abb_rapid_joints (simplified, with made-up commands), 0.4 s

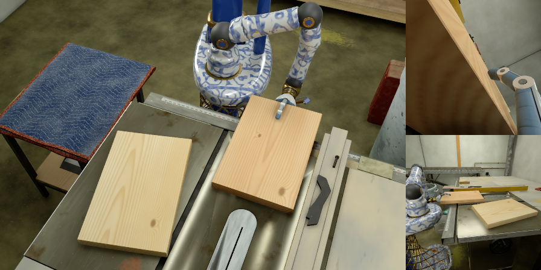R joints -85 61 -4 126 100 -89 65, 348 230 876, 95 -30 7, -29 -81 51, 61, tips 0 -48 146, 26 20 148, -34 7 144. Torso joints 490. Camera 1386 58 2110, -61 -7 -79, -9 100 -2
MoveAbsJ [-85.0,60.6,-4.2,126.5,100.3,-89.1,65.4], v10, fine, tool0;
g_MoveTo 61.3;
Set_thumb [0.0,-48.2,146.1];
Set_index [26.2,19.6,147.8];
Set_middle [-34.2,7.3,144.1];
Set_torso [490.3];

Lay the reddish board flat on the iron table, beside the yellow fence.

MoveAbsJ [-84.3,59.2,-3.5,127.3,99.5,-87.1,65.3], v20, fine, tool0;
g_MoveTo 82.8;
Set_thumb [0.0,-51.4,147.2];
Set_index [45.1,24.6,145.0];
Set_middle [-41.9,22.1,146.0];
